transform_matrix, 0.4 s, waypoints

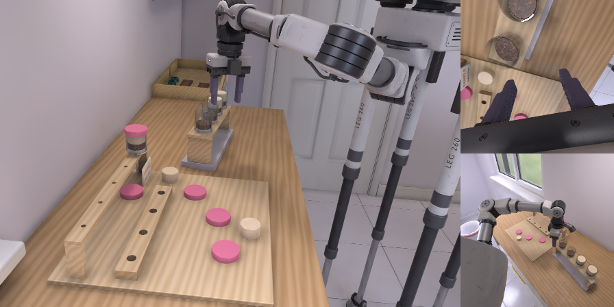R 591 -257 211, 0 -1 -100, -99 11 0, 61. Base. Camera 1143 601 515, -51 -75 -42, -84 53 7
matrix: -0.106 -0.994 0.000 0.591 -0.994 0.106 -0.009 -0.257 0.008 -0.001 -1.000 0.211; gripper: 0.061
base: 0.000 0.000 0.000

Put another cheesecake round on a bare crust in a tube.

matrix: -0.105 -0.994 -0.002 0.645 -0.994 0.105 -0.003 -0.112 0.003 0.002 -1.000 0.179
